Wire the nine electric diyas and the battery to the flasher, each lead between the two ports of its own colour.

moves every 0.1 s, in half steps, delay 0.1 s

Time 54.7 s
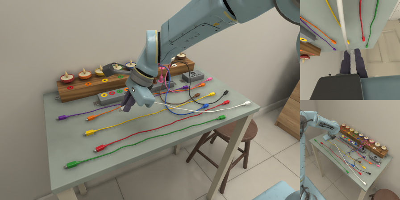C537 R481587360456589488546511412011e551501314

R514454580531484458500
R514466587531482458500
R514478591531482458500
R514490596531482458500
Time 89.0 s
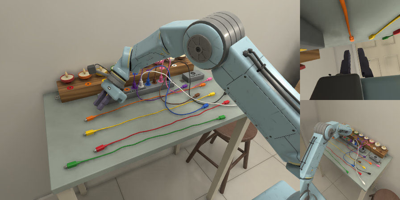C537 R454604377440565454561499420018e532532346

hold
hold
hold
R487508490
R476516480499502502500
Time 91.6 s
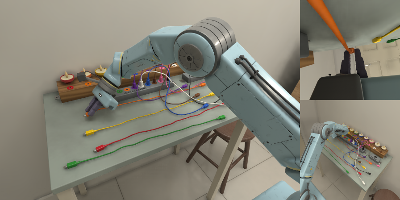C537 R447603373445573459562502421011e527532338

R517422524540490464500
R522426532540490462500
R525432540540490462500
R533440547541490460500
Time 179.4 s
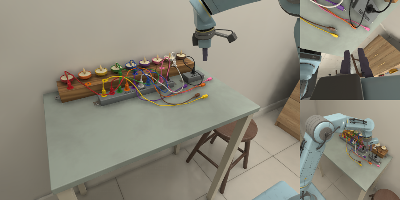C537 R554576419526595514519481596018e570504340

R491534441492460460500
R494546450493460463500
R496554460493460463500
R498562471494460461500
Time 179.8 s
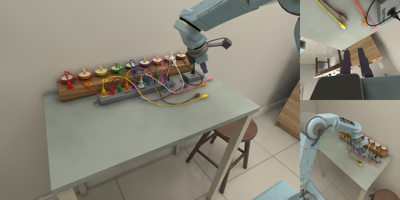C537 R553584407547586521483485598018e564502333

R501566481494458461500
R504562491495464468500
R506554496496476477500
R504544500499488487500
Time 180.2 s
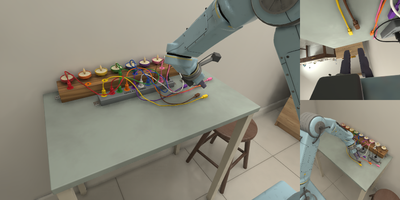C537 R553599403561572533453499588018e553507334

R502532501500496496500
R502520501
hold
hold
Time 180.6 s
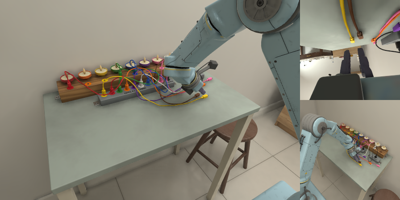C537 R554604403562570534452500588018e551510336

hold
R512508507
R522518515498498499500
R526524516
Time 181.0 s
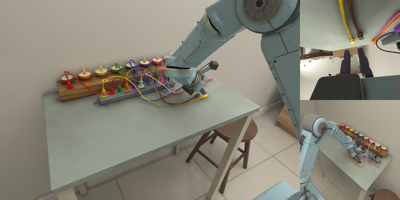C537 R556605405562571534451500587018e552510337

R523524513
R516522508499500502500
R509520504
R506514502
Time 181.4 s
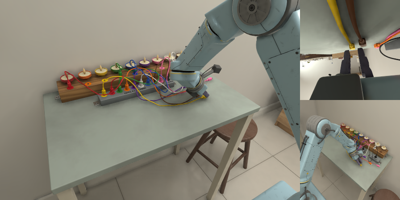C537 R560610407562571534451501587018e552512340

R504510501
hold
hold
hold
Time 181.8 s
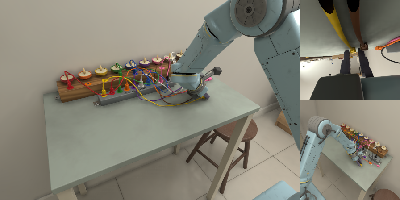C537 R560612407561571534451501587018e551513341

R497500501500500500482
hold
R500500500
hold
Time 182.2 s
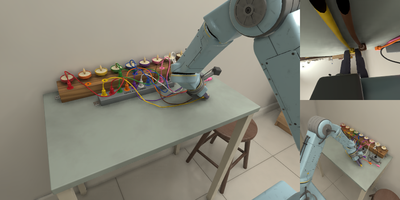C537 R560612407561571534451501587011e551513341

hold
hold
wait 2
R498484499
R496466500500502504500
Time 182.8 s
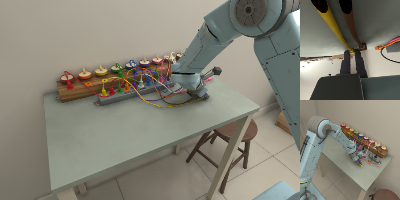C537 R560612407561571534451501587011e551513341

R487446501502510516500
R474434501504518527500
R451420500505524536500
R431418501507528543500
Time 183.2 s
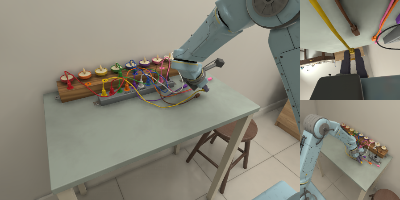C537 R556599407554579531460492591011e560505335

R411424502508530546500
R400432504507530548500
R393446506507528548500
R393456506507528548500
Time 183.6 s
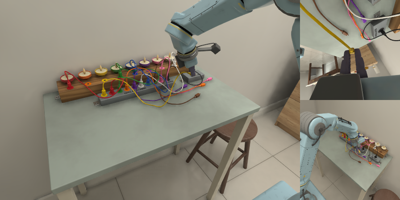C537 R539584408533591526483479596011e563503333

R386464505505530547500
R384468506507530548500
R383476508508530546500
R383482508508530546500
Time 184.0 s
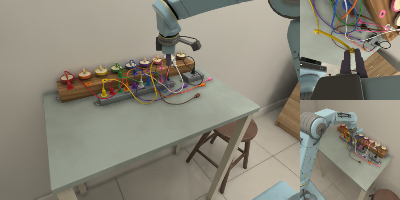C537 R514576409506596527513473595011e561504334

R378490511507528548500
R378496511509528549500
R380504511509530549500
R384514513507530548500
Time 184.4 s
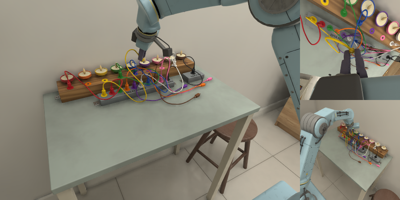C537 R485573411476591535546479586011e552509336

R384526517507530548500
R390540517508530546500
R411548515508524540500
R437550514506518528500
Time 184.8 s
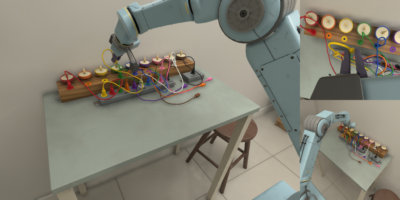C537 R461579414456577546569495573011e540518337

R463546513504510517500
R477540508
R492528505
R497522503
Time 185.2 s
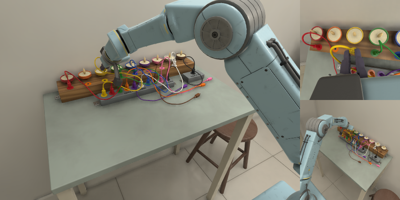C537 R453588416451571551573501568011e534524338

R499512502
hold
hold
hold
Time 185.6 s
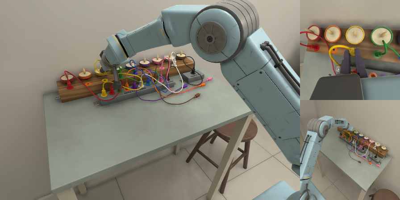C537 R453590417452571551573501568011e534524339

R500512500501500498500
R500522500503502497500
R500526500
R500520500
R502518501
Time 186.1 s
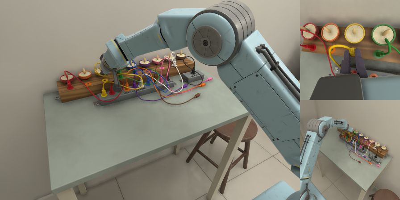C537 R453594417453571552574499568011e532526338

R500518500
R500518500
R500526500
R502534501
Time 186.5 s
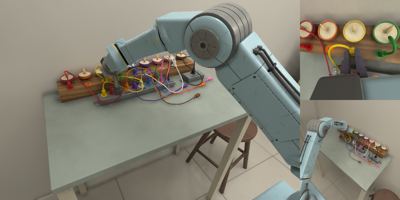C537 R453597417452570553574499568011e531527338

R502540501
R502540501
R502530501
R502516501
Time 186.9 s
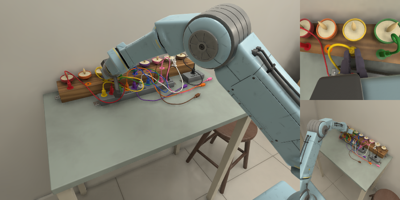C537 R453598417451569554573499568011e530527338

R502500501
R502496501
hold
hold
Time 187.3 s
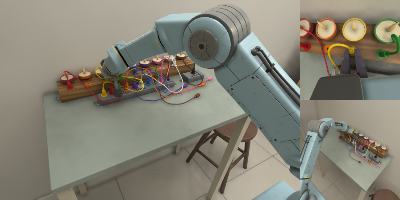C537 R453598417453571552574499568011e531527339

R502496501500500500510
R502496501500500500504
hold
hold
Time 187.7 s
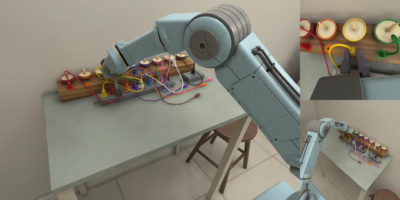C537 R453598417452571552573500568015e531527339

R501498498494500493500
R501494496483500483500
R502488494475500475500
R503482493473500475500
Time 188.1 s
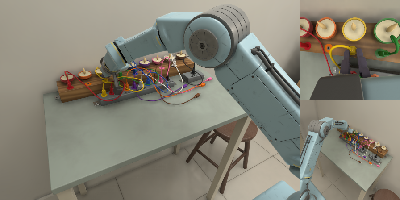C537 R453597416459579546573499568015e531529341

R505476491473500477500
R508468490475502477500
R511458489476502478500
R510450485484500485500
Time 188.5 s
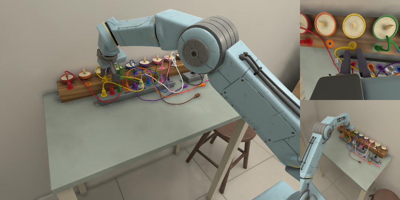C537 R455591415474592530574499567015e528536345

R511444487
R511444487
R509450488
R506462490
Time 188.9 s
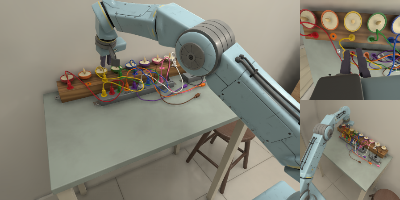C537 R457579412478594526574499568015e529534344

R505472493
R503484497
hold
hold
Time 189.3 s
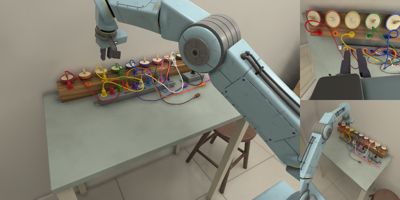C537 R458574411478594525574499568015e530532344

hold
R516500502500494496503
R536498506499488487500
R563496509496482477500
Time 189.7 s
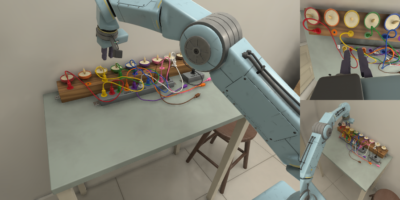C537 R462573411481595524570496571018e531531344

R580498510494474472500
R598500512492468465500
R611502513493466458500
R613508514493464457500
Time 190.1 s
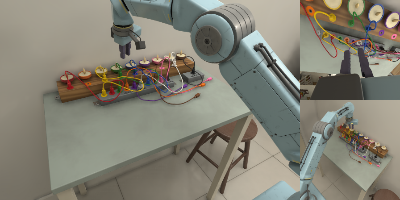C537 R481573414501598517550484585018e537527345

R616510515493462457500
R616514515493462457500
R613516514493464458500
R613522514493464458500
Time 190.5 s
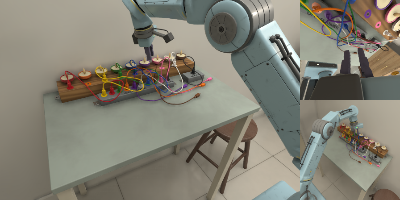C537 R503575417524596516522478595018e542522345

R610526515493464457500
R607532516493462457500
R606538515493462457500
R603548516493464457500
